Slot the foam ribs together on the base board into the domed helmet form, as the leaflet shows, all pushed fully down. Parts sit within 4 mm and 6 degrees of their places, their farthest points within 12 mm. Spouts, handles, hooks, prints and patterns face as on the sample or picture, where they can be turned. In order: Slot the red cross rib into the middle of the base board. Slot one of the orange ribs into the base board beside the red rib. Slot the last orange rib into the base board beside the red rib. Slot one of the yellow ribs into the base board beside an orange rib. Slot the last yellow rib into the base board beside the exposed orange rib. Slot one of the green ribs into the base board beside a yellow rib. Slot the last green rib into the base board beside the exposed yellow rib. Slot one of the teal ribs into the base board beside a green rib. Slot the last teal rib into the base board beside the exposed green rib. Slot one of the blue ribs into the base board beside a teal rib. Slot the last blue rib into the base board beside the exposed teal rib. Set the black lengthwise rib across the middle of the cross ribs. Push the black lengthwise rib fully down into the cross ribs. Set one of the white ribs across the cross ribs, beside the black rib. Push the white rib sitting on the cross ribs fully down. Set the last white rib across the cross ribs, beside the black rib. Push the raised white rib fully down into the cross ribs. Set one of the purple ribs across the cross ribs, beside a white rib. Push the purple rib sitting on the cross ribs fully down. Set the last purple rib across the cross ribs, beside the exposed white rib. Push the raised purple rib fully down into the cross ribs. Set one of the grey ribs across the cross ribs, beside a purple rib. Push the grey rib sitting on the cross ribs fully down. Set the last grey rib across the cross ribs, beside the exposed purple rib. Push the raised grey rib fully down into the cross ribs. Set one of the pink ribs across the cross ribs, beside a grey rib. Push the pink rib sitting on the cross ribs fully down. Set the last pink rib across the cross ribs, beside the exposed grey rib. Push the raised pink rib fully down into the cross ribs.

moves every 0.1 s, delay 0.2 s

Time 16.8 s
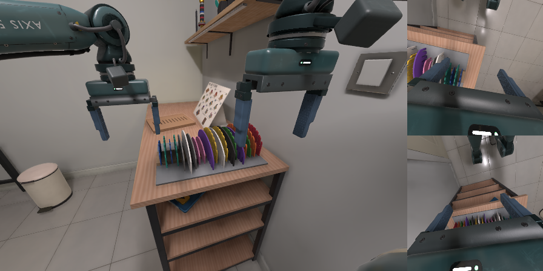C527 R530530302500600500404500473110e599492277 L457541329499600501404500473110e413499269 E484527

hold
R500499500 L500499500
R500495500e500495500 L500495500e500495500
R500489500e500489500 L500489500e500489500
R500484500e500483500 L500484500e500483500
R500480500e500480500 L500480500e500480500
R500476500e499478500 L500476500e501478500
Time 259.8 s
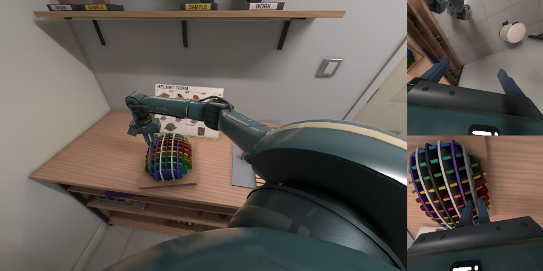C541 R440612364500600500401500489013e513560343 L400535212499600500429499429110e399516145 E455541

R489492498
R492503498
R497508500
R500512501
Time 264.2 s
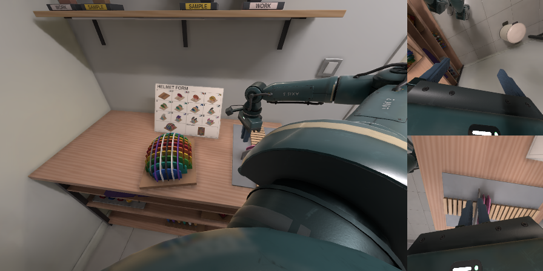C541 R551607364498600498489501599013e601528314 L400535212499600500429500429110e399516145 E455541

R546500500500518499500e510489478
R542506499500514500500
R538513499500510500500
R523520500
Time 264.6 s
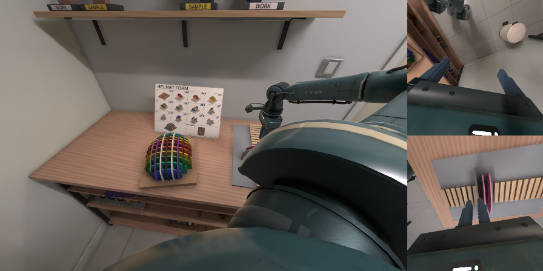C541 R568608364498600499510501599013e605523305 L400535212499600500429499429110e399516145 E455541

R509522500
R501517500
R500509500
R500504500
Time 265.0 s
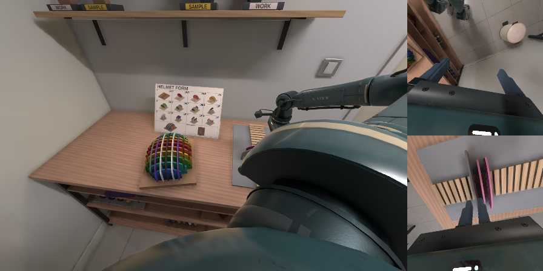C541 R574616364498600499514502599013e605523306 L400535212499600500429499429110e399516145 E455541

hold
hold
hold
R500504500500501500500
R500508499
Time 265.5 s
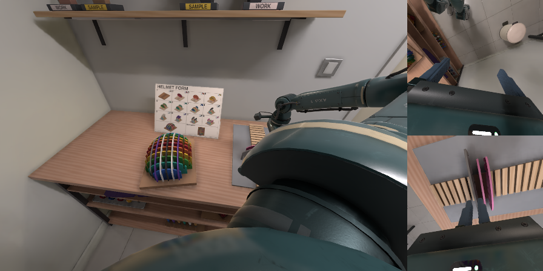C541 R574617364498600499514501599013e605524306 L400535212499600500429500429110e399516145 E455541

R500510500
R499510500
R500511500
R500511500
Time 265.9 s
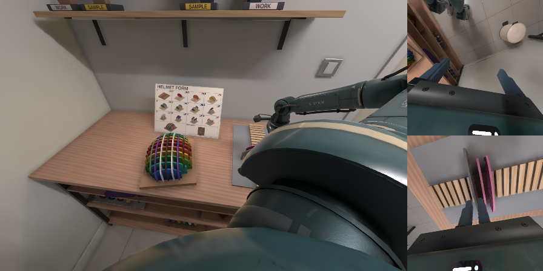C541 R573622364498600499515502599013e604525308 L400535212499600500429499429110e399516145 E455541

R500508500
R500505500
R500503500
hold
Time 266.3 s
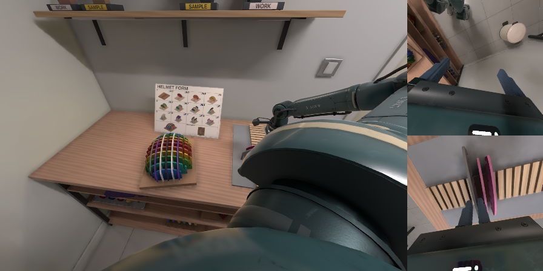C541 R574625364498600499515501599013e603526310 L400535212499600500429499429110e399516145 E455541

hold
R500500500500500500487
hold
hold
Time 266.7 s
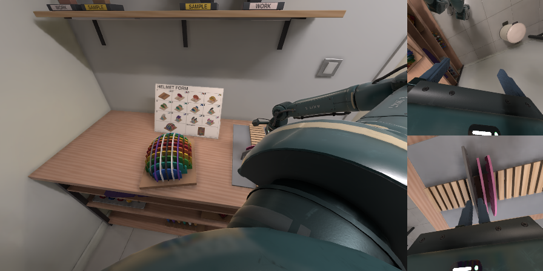C541 R573625364498600499515501599007e603526310 L400535212499600500429499429110e399516145 E455541

hold
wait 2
R500493500
R499485500
R495475501
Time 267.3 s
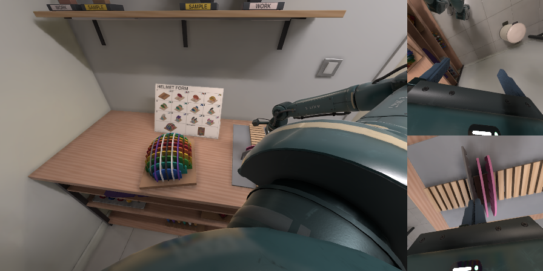C541 R573625364498600499515501599003e603526309 L400535212499600500429499429110e399516145 E455541

R488468502e504497491
R478464504
R469461505
R464460506
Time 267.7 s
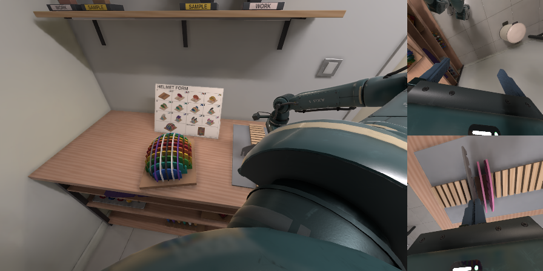C541 R570613364498600499515501599003e605524306 L400535212499600500429499429110e399516145 E455541

R462460506
R463466506
R463472505
R467481503500495501500
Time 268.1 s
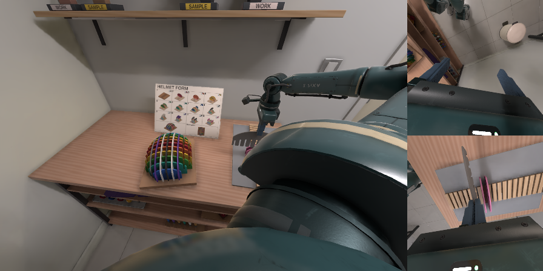C541 R555596367499600499515501599003e603526311 L400535212499600500429499429110e399516145 E455541

R472489502500489501500
R475495501500484500500
R476498501500482500500
R476500501500482500500
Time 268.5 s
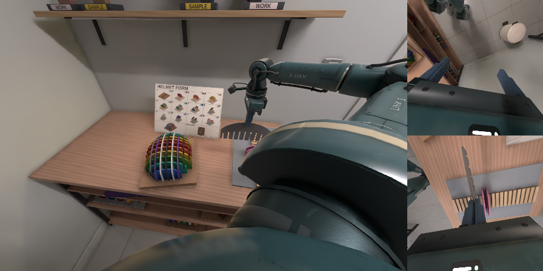C541 R542589368498600499504501600003e599531318 L400535212499600500429499429110e399516145 E455541

R476500501500482500500
R476501500500481500500
R476500500500482500500
R476500500500482500500
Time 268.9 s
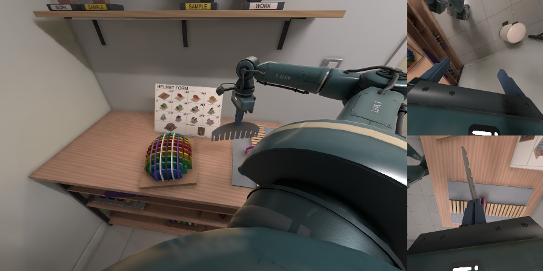C541 R532588368499600499477501597003e594537325 L400535212499600500429499429110e399516145 E455541

R476500501500482500500
R477501501500482500500
R476501500500482500500
R476501500500481500500
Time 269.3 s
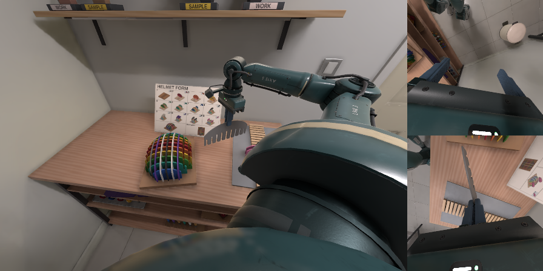C541 R522588368499600499452500588003e587543332 L400535212499600500429499429110e399516145 E455541

R476500500500481500500e481510513
R476500501500482500500
R476500500500482500500
R477501500500482500500
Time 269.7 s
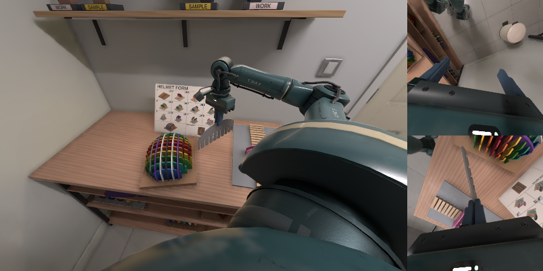C541 R512588368500600499429500571003e578548338 L400535212499600500429499429110e399516145 E455541

R476501500501481500500
R476501500501482500500
R476500500500482500500
R476500501500482500500
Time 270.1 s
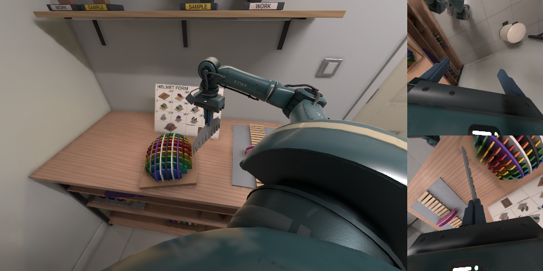C541 R501588368500600500411500546003e569553342 L400535212499600500429499429110e399516145 E455541

R476500500500481500500
R477501500500481500500
R477500500500482500500
R477500500500482500500e479497506
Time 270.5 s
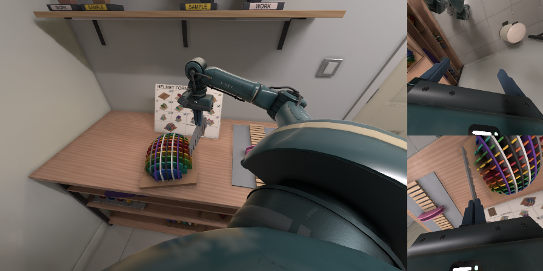C541 R492588368500600500403500523003e559555345 L400535212499600500429499429110e399516145 E455541

R476501501500482500500e479493506
R476503501501485501500
R477506500501489501500
R483510500500494500500
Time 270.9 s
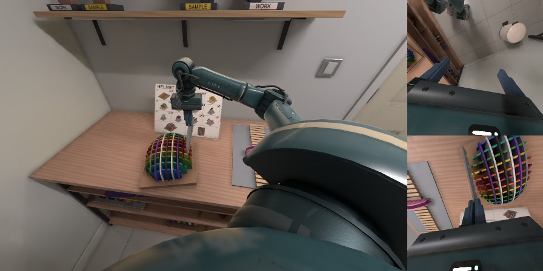C541 R482589368500600500400500497003e551554347 L400535212499600500429499429110e399516145 E455541

R490512500
R496509501
R499504500
R501502500
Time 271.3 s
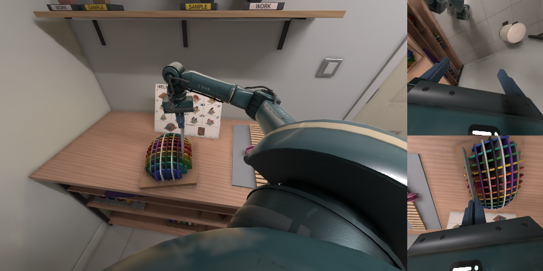C541 R475593368500600500401500489003e546556348 L400535212499600500429499429110e399516145 E455541

hold
R500501500
hold
hold
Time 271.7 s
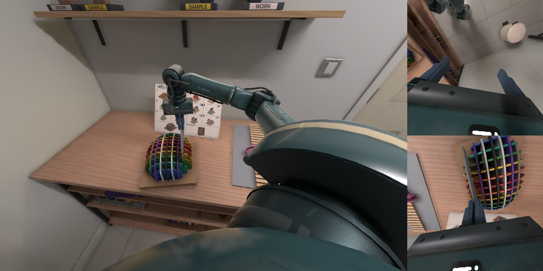C541 R475594368500600500401500489003e546556348 L400535212499600500429499429110e399516145 E455541

hold
R499501499
R497503497
R497507498
R499510499
R501516500
